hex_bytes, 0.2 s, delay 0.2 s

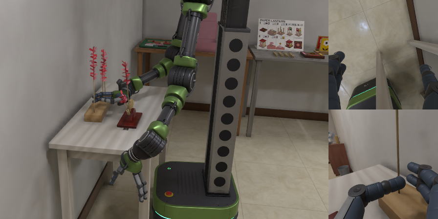R -264 567 1518, -65 0 -76, -76 -1 65, 9, tips 0 23 122, 12 50 147, -12 49 146. L -106 768 1120, -12 99 -2, -85 -9 52, 126, tips 0 75 145, 12 -74 147, -12 -74 147. Camera 1381, 2 36 93, 100 -4 0

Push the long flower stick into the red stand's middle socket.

7FF7F887C7FF8017F1ECE800800800800800800800800800800800800800800800000800800800800800800800800800
